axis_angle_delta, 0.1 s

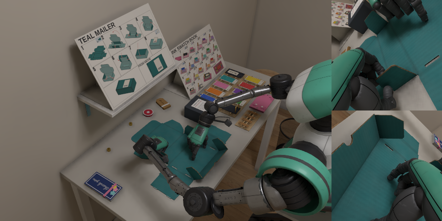R 476 -21 16, 0 1 -100, -1 100 1, 56, tips 16 -3 124, 14 93 125, 7 44 73, -10 41 65, -21 39 59. L 602 112 31, 17 -9 -98, 2 100 -9, 1, tips 17 -34 107, 18 -57 109, 6 -43 73, -10 -40 66, -21 -39 59. Base. Camera -14 855 1112, 47 -60 -64, -80 -60 -1

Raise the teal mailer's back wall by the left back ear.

right position: -0.2 -0.2 -1.7; rotation: -0.63 0.70 0.34 0.8; gripper: 5.3; thumb: -0.1 0.3 0.0; index: 0.1 0.0 0.0; middle: 0.0 0.0 0.0; little: 0.0 0.0 0.0
left position: 0.1 0.0 -0.3; rotation: 0.37 0.92 -0.14 0.1; gripper: 0.0; thumb: 0.0 -0.3 -0.1; index: 0.1 0.5 -0.1; middle: 0.0 0.0 0.1; ring: 0.0 0.0 0.0; little: 0.0 0.0 0.0
base: 0.0 0.0 0.0
